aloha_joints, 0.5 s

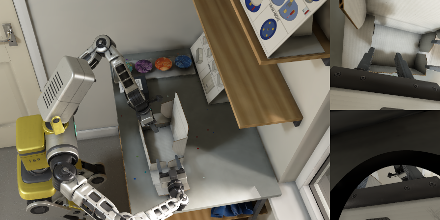R joints 79 53 -102 78 6 66 -114, 482 -142 875, -2 100 -3, -100 -2 -2, 74. L joints 122 23 -112 107 -85 63 -98, 461 28 911, 38 -13 -92, -4 -99 12, 49. Torso joints 274. Base. Camera 196 -1030 2433, 17 59 -79, 97 -23 4
[2.125, 0.395, -1.957, 1.862, -1.491, 1.093, -1.712, 0.45, 1.376, 0.933, -1.778, 1.367, 0.099, 1.156, -1.994, 0.67, 0.274, 0.000, 0.000, 0.000]

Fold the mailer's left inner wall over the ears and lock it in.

[2.090, 0.695, -2.013, 1.973, -1.488, 1.027, -1.916, 0.47, 1.369, 0.922, -1.799, 1.345, 0.075, 1.149, -1.987, 0.70, 0.273, 0.000, 0.000, 0.000]
